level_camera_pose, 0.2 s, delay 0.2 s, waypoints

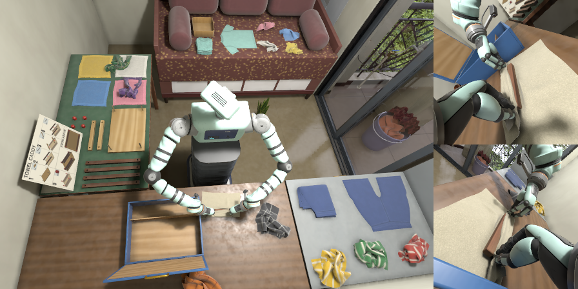R 95 1547 302, 0 100 0, 99 0 -16, 0, tips 13 30 106, 19 40 105, 6 39 105. L 247 1548 316, 0 100 0, 91 0 41, 0, tips 11 -32 106, 18 -41 105, 2 -40 106. Base. Camera 1580, 8 89 45, 100 -9 0
R524887326500600500599500484000t500500500i500500500m500500500 L562887329500600500591500541000t500500500i500500500m500500500 B500500500

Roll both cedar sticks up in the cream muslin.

Rt501517494i498493497m498496498 Lt503482493i499508496m502504497
